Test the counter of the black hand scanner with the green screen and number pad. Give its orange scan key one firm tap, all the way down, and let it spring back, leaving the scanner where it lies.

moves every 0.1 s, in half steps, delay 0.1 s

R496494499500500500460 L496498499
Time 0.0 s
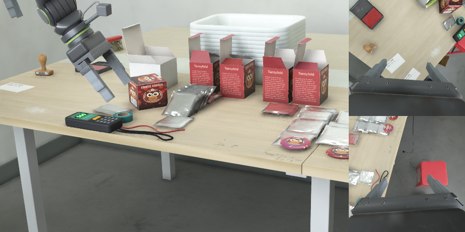C518 R466583552554583489476503403110e418475524 L373563715531595490512486402110e307544677

R486494514500498500460
R468496539500496497460
R456496560498496496500
R447498575498494496460 L497498497
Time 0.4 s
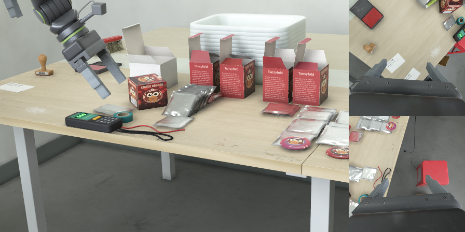C518 R460583560555583489478502403088e415484518 L373563715531595490512486402110e306544677

R443502583500492497460
R445504587500492497460
R448508586498494496460
R448512586498494496460
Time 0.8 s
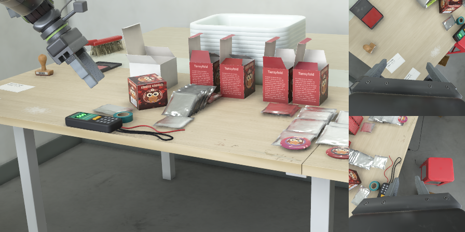C518 R450584577557582492483502401037e406509513 L373563715531595490512486402110e307544677

R449518585498492496470
R452524585498492496500
R457534584498492496500
R464544582498492496500
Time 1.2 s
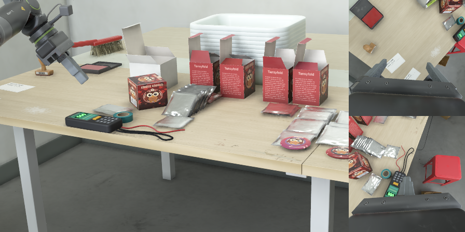C518 R440589596560580494489501401000e390548527 L373563715531595490512486402110e307544677

R473546568500492497500
R482540547500494497500
R490526525500496497500
R495510509
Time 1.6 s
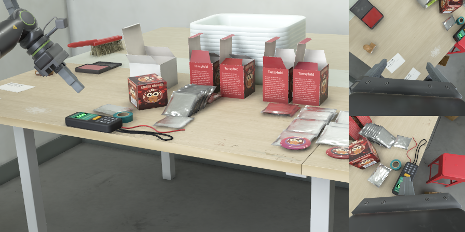C518 R435598610562579496494500400000e372567545 L373563715531595490512486402110e307544677

hold
hold
hold
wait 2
R497496497
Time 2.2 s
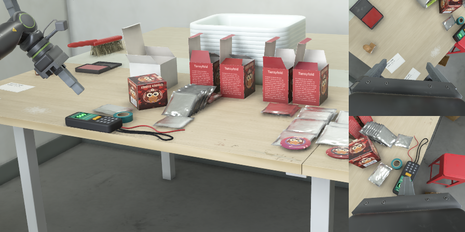C518 R435599610562578497494500400000e370568547 L373563715531595490512486402110e307544677

hold
hold
R500500500
R518516497
R536534493
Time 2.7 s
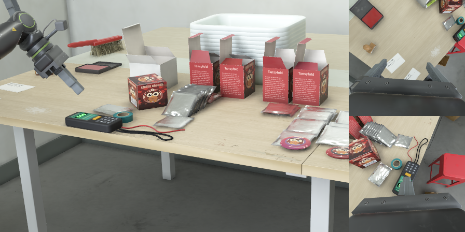C518 R435599610562578497494500400000e370568546 L373563715531595490512486402110e307544677

R539540493499500502500
R529538496
R517538498
R510534498
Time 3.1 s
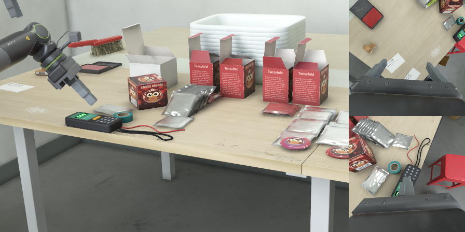C518 R443607609561579496494499400000e375566546 L373563715531595490512486402110e307544677

R504526498
R500520500
R498514499
R498510499
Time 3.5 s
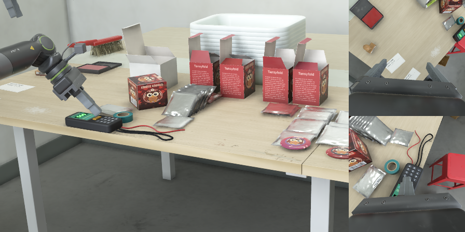C518 R445614609561579496494499400000e374567548 L373563715531595490512486402110e307544677

R498508499
hold
R498500499
R496486499502500501540
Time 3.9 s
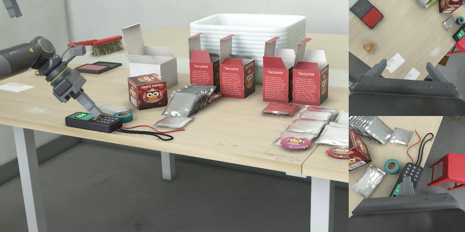C518 R445615609562578496494500400000e374567548 L372563715531595490512486402110e307544677

R488464498502500501540
R477444499500500500540
R458428502500500500540
R445420501500500500540
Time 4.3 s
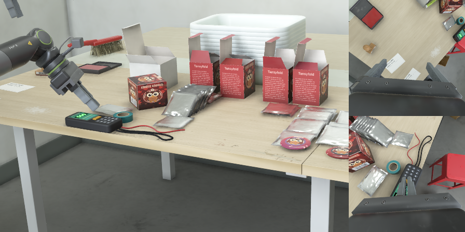C518 R443608609562579497494500400010e375566546 L373563715531595490512486402110e307544677

R441422503500500500540
R443430503500500500540
R455444502498502499540
R467464502498502499540
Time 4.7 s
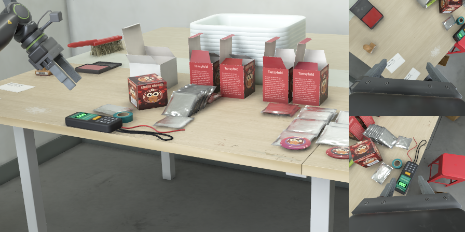C518 R431591610562579497495501400068e370567546 L373563715531595490512486402110e307544677

R482480500500500500528
hold
hold
hold
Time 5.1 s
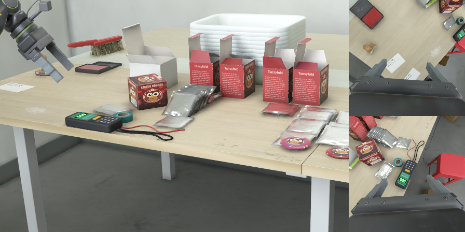C518 R427586610562579497494500400110e368569548 L373563715531595490512486402110e307544677

hold
hold
hold
hold
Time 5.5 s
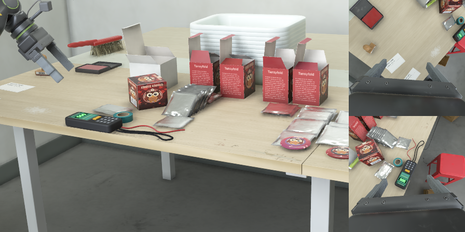C518 R427586610562579497494500400110e368569548 L373563715531595490512486402110e307544677

hold
hold
hold
hold
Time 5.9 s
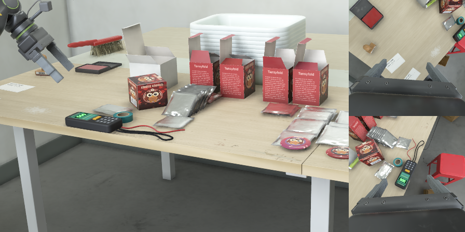C518 R427586610562579497494500400110e368569548 L373563715531595490512486402110e307544677

done
